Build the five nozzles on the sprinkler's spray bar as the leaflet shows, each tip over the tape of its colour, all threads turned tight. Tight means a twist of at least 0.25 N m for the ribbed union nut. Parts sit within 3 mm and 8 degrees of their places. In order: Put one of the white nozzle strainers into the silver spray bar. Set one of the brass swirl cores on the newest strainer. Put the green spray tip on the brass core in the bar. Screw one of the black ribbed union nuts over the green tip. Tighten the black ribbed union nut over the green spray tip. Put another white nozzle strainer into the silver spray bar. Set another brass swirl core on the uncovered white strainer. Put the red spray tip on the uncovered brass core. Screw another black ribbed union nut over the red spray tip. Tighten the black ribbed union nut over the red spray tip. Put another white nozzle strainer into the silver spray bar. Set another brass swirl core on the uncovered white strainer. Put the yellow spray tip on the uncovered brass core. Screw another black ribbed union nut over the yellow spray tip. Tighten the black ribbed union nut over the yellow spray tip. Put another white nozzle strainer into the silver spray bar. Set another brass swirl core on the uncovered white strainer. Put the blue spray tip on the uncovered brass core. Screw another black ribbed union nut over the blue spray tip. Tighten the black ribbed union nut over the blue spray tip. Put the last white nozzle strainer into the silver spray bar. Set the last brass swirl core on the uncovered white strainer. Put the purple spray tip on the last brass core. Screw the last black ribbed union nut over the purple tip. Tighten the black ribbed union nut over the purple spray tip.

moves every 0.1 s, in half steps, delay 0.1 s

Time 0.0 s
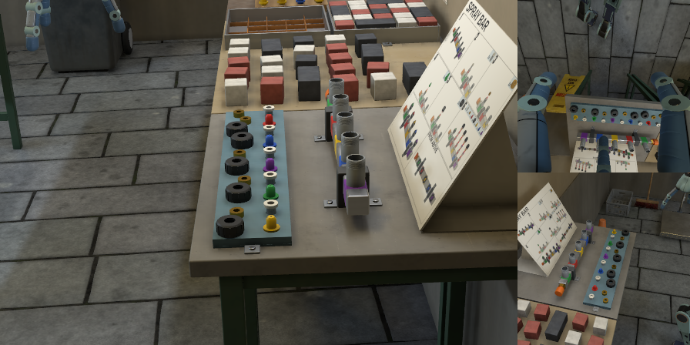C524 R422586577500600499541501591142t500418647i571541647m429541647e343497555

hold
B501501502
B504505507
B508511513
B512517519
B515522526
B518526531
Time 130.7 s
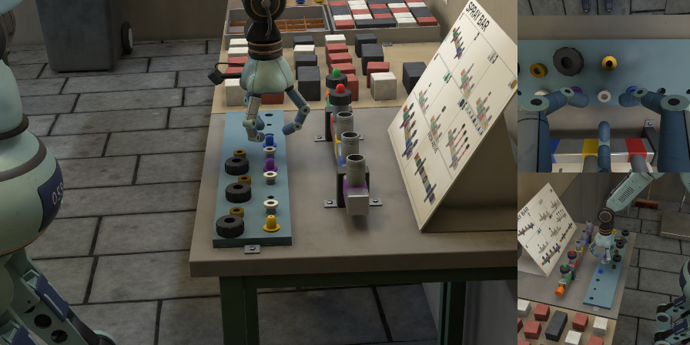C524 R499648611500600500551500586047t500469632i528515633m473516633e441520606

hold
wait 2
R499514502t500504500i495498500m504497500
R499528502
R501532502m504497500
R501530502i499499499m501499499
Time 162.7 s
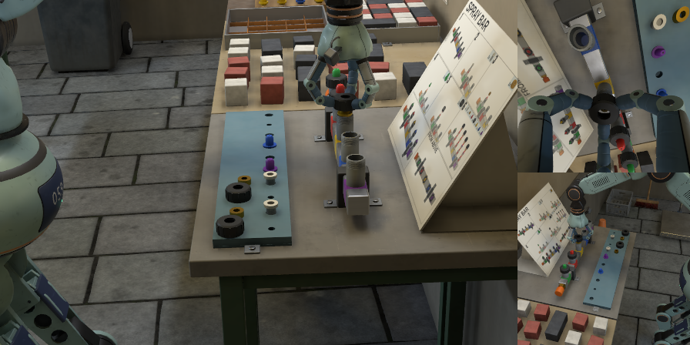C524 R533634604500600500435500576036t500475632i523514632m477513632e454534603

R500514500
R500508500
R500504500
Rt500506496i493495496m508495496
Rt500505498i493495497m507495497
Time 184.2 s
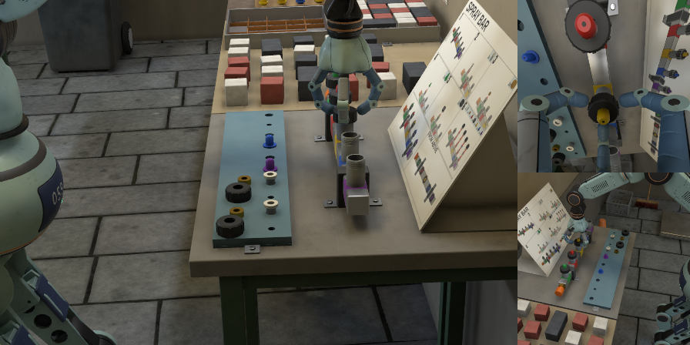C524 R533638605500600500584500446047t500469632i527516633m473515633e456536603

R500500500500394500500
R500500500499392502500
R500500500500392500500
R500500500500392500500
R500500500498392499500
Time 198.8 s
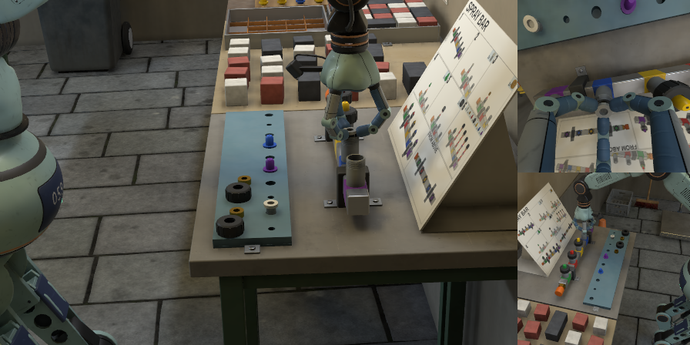C524 R533637581500600500565500576019t500482632i515509632m484508632e455536592

Rt500495500i504503500m496502500
Ri503502500
hold
Ri501501500m499501500
R500498500t500499501i501501501
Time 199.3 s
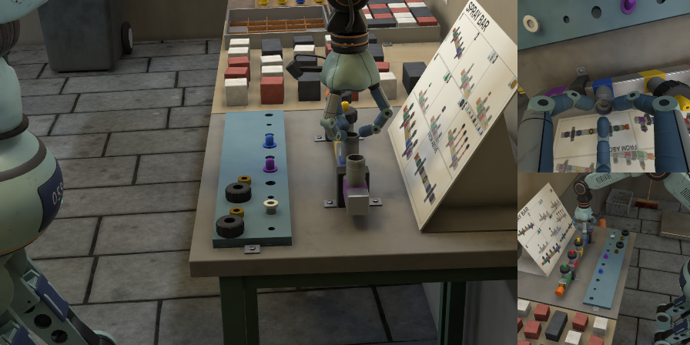C524 R533638581500600500565500576029t500477632i519511632m481510632e455536592

R500482500m499501501
R494462500
R468454503500502500500i501500500
R436458506500504500500
R412472507500508500500
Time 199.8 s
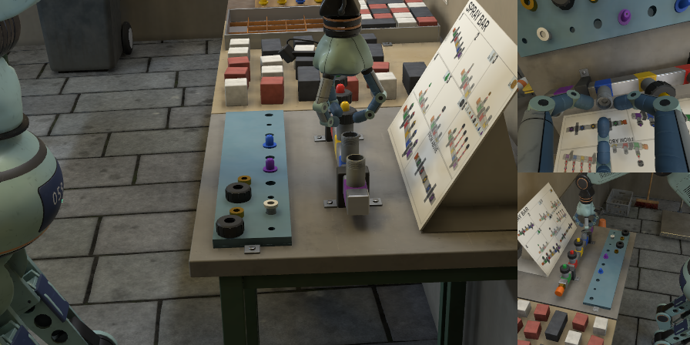C524 R528630581500600500566500575031t500476633i520512633m480511633e452531593

R402488508499514502500m500501500
R402504508499516502500
R402514508499516502500
R403530509501516502500
R414546508502514501500
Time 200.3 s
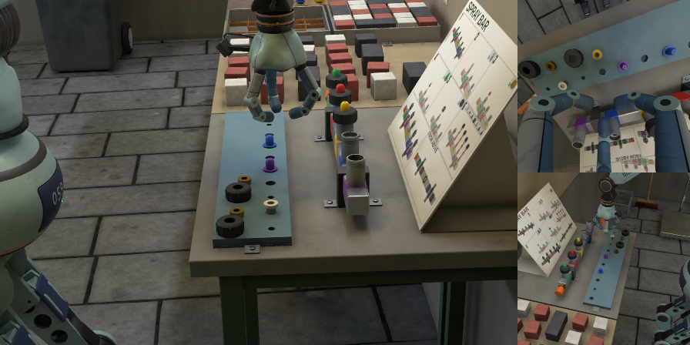C524 R501629584501600500575500566032t500476633i521512633m480512633e434514595

R434564505500512500500
R455572503499510502500
R479564502499508502500
R491548502
R498524501
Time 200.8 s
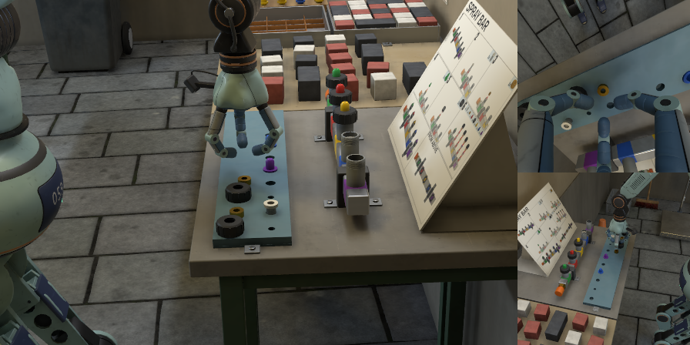C524 R488646585500600500581500558032t500476633i521512633m480512633e434514595

hold
hold
hold
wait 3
R501518498
R501534498
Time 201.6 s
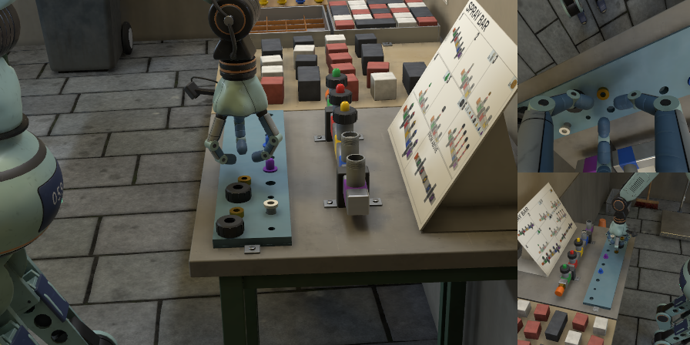C524 R488648585500600500581500558032t500476633i521512633m480512633e436516594

R500540500
R500538500
R498532499
R498524499
R500516500
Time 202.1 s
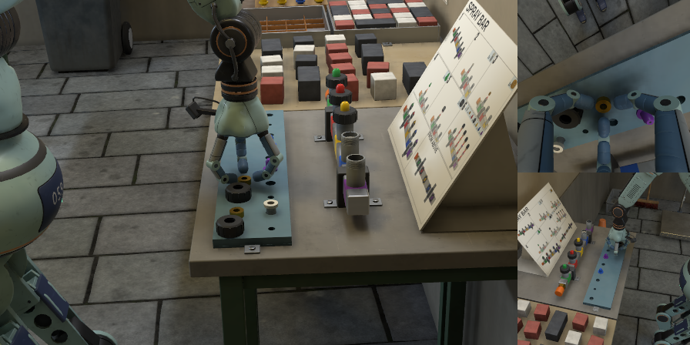C524 R488657585500600500581500558032t500476633i521512633m480512633e442521593

R500510500
hold
Rm499500500
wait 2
Rt500504500i496498500m504498500
hold
Rt500504500
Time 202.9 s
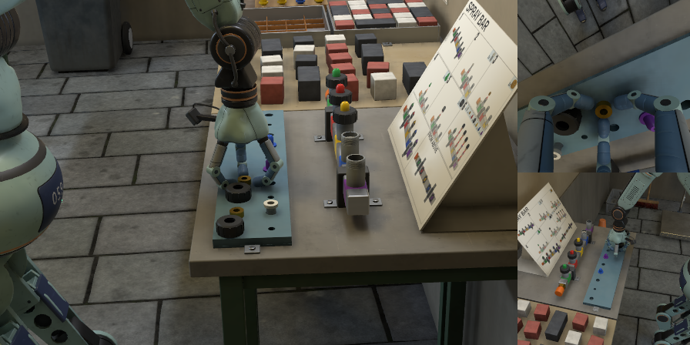C524 R488659585500600500581500558030t500477632i520511632m480512632e443522593

Rt500503501i496498501m504498501
Rt500503501m504498501
Rt500503501i496498501m504498501
Rt500499499i499499499m501499499
Rt500501498i496498497m504497497
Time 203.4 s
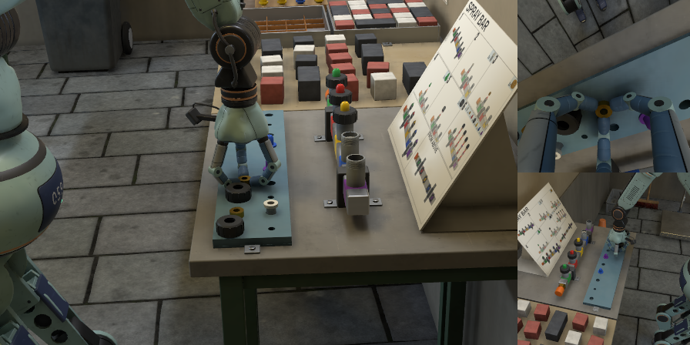C524 R488659585500600500581500558019t500482633i515509633m485509633e443522593

Rt500504497i493496495m507496495
Rt500505497m507496495
R500492500
R500476500
R500450500
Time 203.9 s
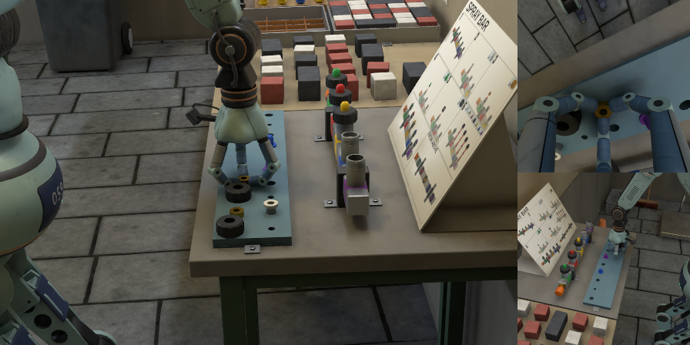C524 R488659585500600500581500558018t500482631i515508632m486508631e443522593

R502426501500498500500
R508412500500496500500
R517408499500494500500
R534414498502490501500
R554424495501488502500
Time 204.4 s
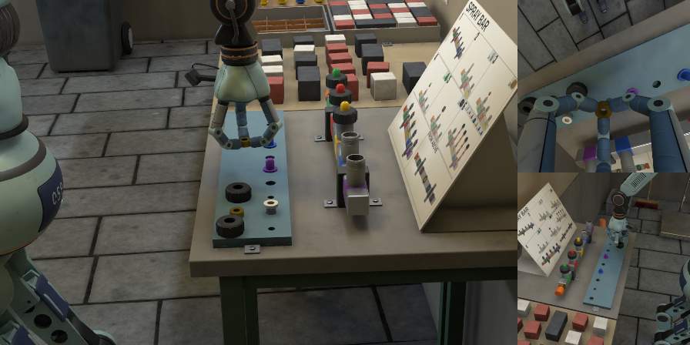C524 R489639585501600500580500560018t500482631i515508632m486508631e431512595

R573438494499488502500
R585458494500488500500
R592478492500488500500
R597492491500488500500
R596500493501490498500
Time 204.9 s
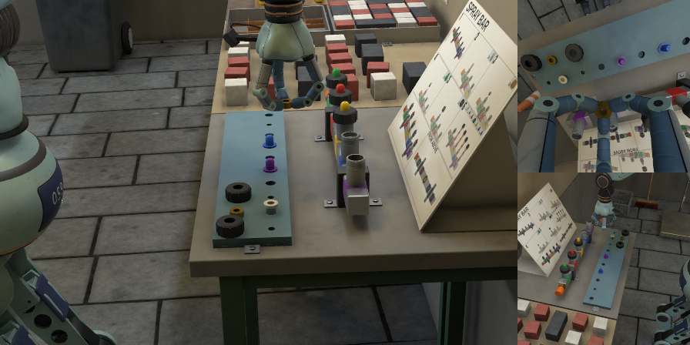C524 R509625583499600500572500569018t500482631i515508632m486508631e436516594

R590502493501492498500
R575506493499494498500
R554510495
R532508497
hold
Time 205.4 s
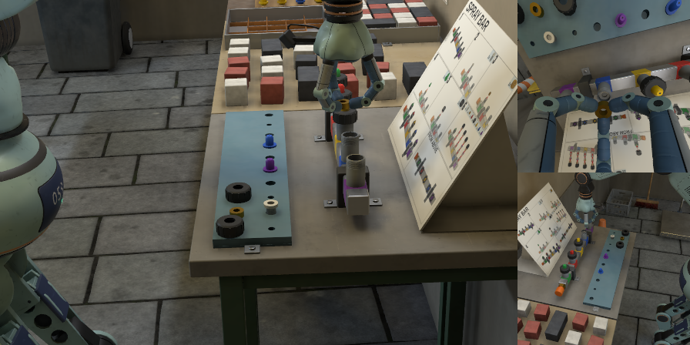C524 R531626581499600500568501574018t500482631i515508632m486508631e451531593

hold
hold
hold
hold
Ri494496496m506497497
hold
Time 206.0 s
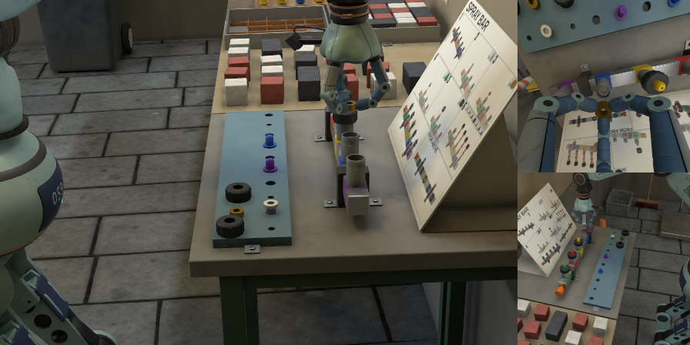C524 R533626581500600500568500574018t500482631i515508632m486508631e452532593

hold
R500518500
R502536501
R502542501
R500536500
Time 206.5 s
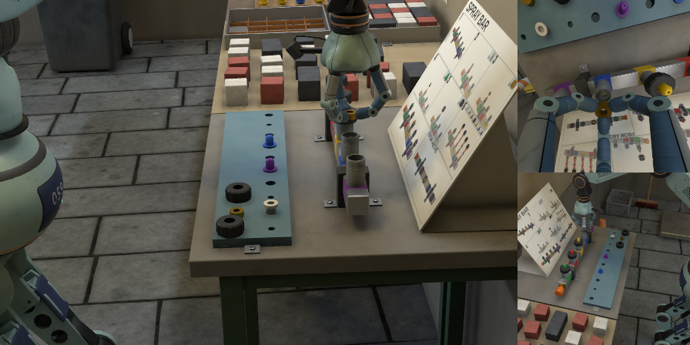C524 R533631581500600500568500574018t500482631i515508631m486508632e453533592

R500528500
R500520500
R500514500
R500508500
R500504500
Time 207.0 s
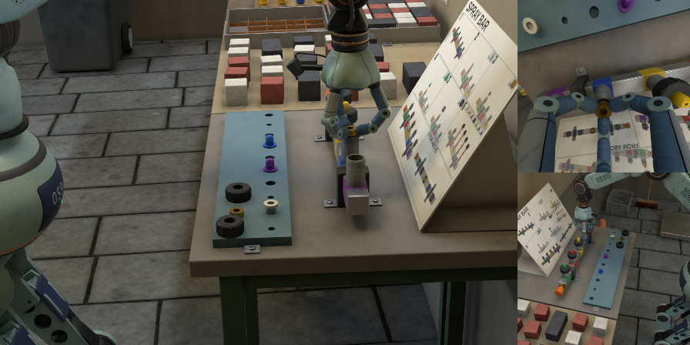C524 R533637581500600500568500574018t500482631i515508631m486508632e455536592

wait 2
Rt500503498i495497497m504497497
Rt500501499i498499499m502499499
Rt500499500i501501500m499501500
Rt500497500i503502500m497502500
Rt500496500i503502500m497502500
hold
Rt500499500i502501500m498501500
